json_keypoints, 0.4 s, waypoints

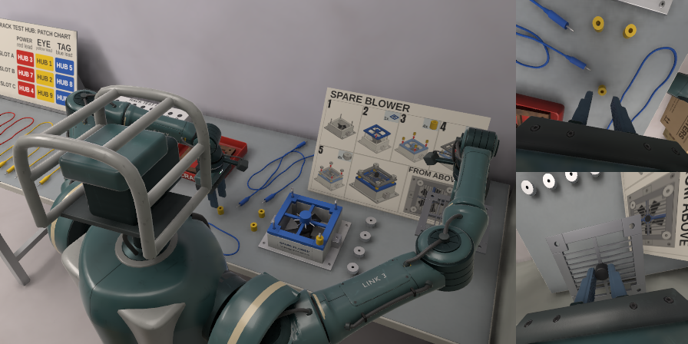R 608 -335 144, 1 1 -100, 97 22 1, 22. L 396 229 58, 1 0 -100, -98 -21 -1, 34. Base. Camera -224 -486 968, 56 50 -66, 62 -78 -7
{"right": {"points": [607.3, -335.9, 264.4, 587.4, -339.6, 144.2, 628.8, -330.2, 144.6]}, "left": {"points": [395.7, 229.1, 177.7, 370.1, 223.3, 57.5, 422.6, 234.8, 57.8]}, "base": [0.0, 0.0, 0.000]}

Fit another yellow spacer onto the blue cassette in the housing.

{"right": {"points": [607.2, -335.8, 265.0, 591.6, -338.6, 144.8, 624.4, -331.1, 145.1]}, "left": {"points": [396.2, 228.1, 136.9, 370.8, 222.1, 16.8, 423.3, 233.7, 17.1]}, "base": [-0.1, -0.1, 0.000]}
